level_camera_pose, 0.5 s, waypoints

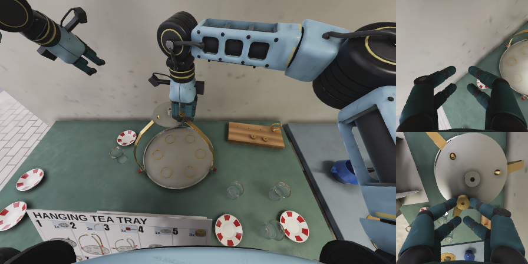R -37 334 325, 0 100 0, 19 0 98, 19, tips 18 -15 131, 19 19 131, -19 10 128, -19 -9 128. L -326 226 450, 0 77 64, 71 45 -54, 21, tips 19 18 131, 19 -18 131, -19 -18 131, -19 18 131. Base. Head 0 52. Camera 635, 0 79 61, 100 0 0
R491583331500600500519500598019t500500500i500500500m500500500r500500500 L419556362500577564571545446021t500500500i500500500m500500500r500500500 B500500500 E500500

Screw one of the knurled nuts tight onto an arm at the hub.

R487583328500600500596500528003t500507498i500488496m500498500r500503499 Li500499500m500499500
